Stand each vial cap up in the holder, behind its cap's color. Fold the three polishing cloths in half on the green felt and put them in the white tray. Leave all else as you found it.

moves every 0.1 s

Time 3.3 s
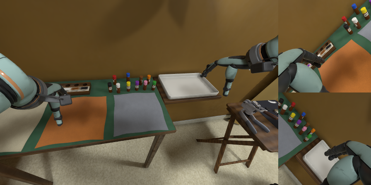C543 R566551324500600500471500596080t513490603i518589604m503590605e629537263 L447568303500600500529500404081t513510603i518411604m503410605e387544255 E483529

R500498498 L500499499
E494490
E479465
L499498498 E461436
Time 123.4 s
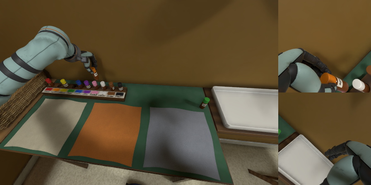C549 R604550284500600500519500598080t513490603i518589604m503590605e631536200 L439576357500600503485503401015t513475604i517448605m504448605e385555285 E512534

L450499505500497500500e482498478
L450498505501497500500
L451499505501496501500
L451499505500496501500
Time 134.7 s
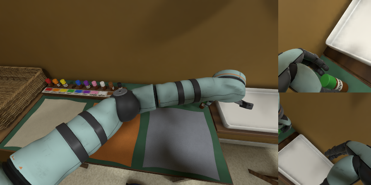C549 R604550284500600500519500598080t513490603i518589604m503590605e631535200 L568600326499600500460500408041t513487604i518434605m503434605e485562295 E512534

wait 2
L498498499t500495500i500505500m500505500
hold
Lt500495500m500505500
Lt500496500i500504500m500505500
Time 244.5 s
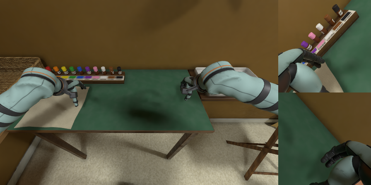C549 R549592331500600500500500600043t512512604i517567605m503568605e616558273 L431597332500600501500501400081t513510603i518411604m503411606e381577258 E500534

L479510499501499500500e495509484
L482514499
L485517499
L490518499
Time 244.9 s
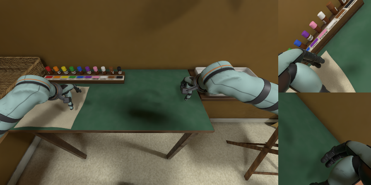C549 R549592331500600500500500600043t512512604i517567605m503568605e616558273 L423604332500600502500502400081t513511603i518411604m503411606e379580251 E500534

L495518499
L498513499
L499507499
hold
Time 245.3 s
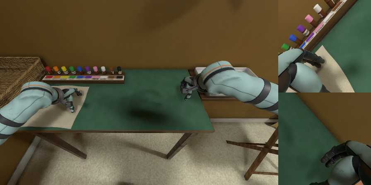C549 R549592331500600500500500600043t512512604i517567605m503568605e616558273 L422610332500600502501502400081t513511603i518411604m503411606e379583249 E500534

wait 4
L501498500
hold
hold
hold
L500499498
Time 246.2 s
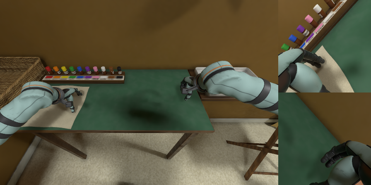C549 R549592331500600500500500600043t512512604i517567605m503568605e616558273 L422610332500600502500502400081t513511603i518411604m503411606e379583249 E500534

L500502498501501500500
L500502499
L500501499
L500500499
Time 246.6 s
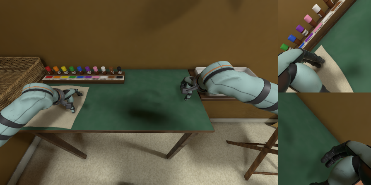C549 R549592331500600500500500600043t512512604i517567605m503568605e616558273 L422611332500600503500503400081t513511603i518411604m503411606e379584248 E500534

L500500499
L500500499
hold
L500499499
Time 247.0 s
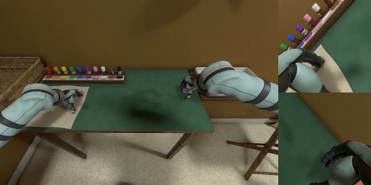C549 R549592331500600500500500600043t512512604i517567605m503568605e616558273 L422612332500600503500503400081t513511603i518411604m503411606e379584248 E500534

L500499499
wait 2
L502499499
L504500499
L506499499
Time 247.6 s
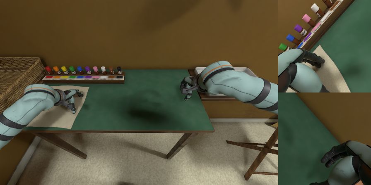C549 R549592331500600500500500600043t512512604i517567605m503568605e616558273 L423612332500600503500503400081t512511603i518411604m503411605e380585248 E500534

L509499499
L512499499
L515500499t502500500
L518500499t503500500
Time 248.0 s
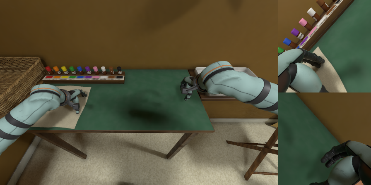C549 R550592331500600500500500600043t512512604i517567605m503568605e616558273 L428612332500600503500503400081t510511603i518411604m502410605e382586251 E500534

L521500499m501500500
L522500499t504499501m502500500
L523500499500500500500t504499501
L523500500
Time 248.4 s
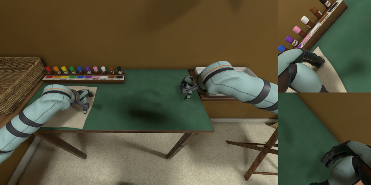C549 R549592332500600500500500600043t512512604i517567605m503568605e616558273 L438612332500600503500503400081t510511603i518411604m503410605e386589256 E500534

L524500500t505499501m502500500
L523500499t506498501
L523500499
L523500499
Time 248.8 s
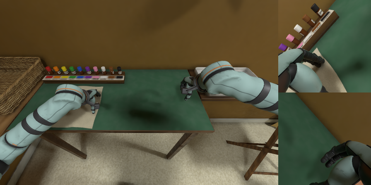C549 R549592331500600500500500600043t512512604i517567605m503568605e616558273 L447612332500600503500502400081t512511603i518411604m504410605e392591261 E500534

L523501499t506498501
L523500499
L523500499
L524501499t506498501
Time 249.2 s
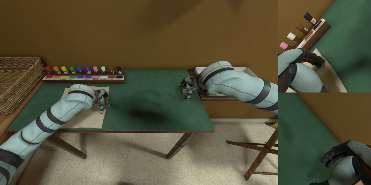C549 R549592331500600500500500600043t512512604i517567605m503568605e616558273 L457612332500600502500502400081t512511603i518411604m504410605e398593266 E500534

L523501499t506498501
L523501499
L523501499
L524501499t507497501
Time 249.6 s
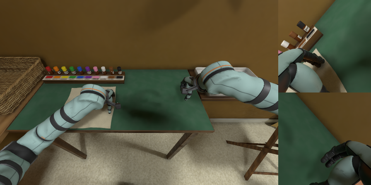C549 R549592332500600500500500600043t512512604i517567605m503568605e616558273 L466612332500600502500502400081t512511603i518411604m504410605e406595270 E500534

L524501499
L523501499
L523501499m501501501
L523500499
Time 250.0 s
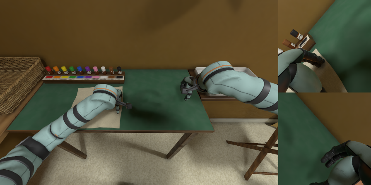C549 R549592332500600500500500600043t512512604i517567605m503568605e616558273 L476612332500600502500502400081t513511603i518411604m504410605e414596274 E500534

L523501499
L523501499
L523501499m501502500
L524501499
